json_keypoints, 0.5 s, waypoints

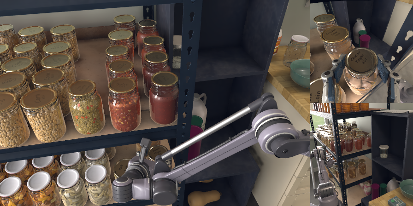R 483 259 167, 35 -83 -43, -92 -39 -1, 67. Camera 76 640 830, 58 -53 -62, -68 -73 -2
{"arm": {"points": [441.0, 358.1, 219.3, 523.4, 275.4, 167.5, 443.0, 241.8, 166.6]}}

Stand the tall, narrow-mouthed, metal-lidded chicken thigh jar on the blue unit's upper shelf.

{"arm": {"points": [442.9, 361.8, 226.8, 520.7, 277.3, 174.9, 449.6, 247.4, 174.1]}}
